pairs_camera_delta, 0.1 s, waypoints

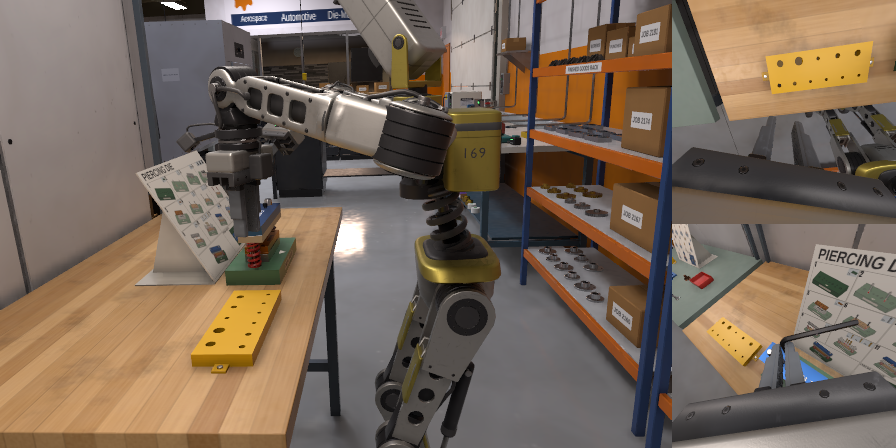R -188 -140 1204, -57 74 -35, -67 -17 72, 5. L -138 4 801, 4 97 25, 41 -25 88, 23. Base. Camera 1283, -4 -97 -25

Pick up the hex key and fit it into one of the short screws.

R: position x=+3 y=+45 z=-15 rotation rx=-1.0 ry=-0.1 rz=+0.8 grip=-5 | L: position x=-1 y=-1 z=+0 rotation rx=-0.2 ry=+0.1 rz=+0.0 | base forward=-1 left=+0 turn_left=+0.0
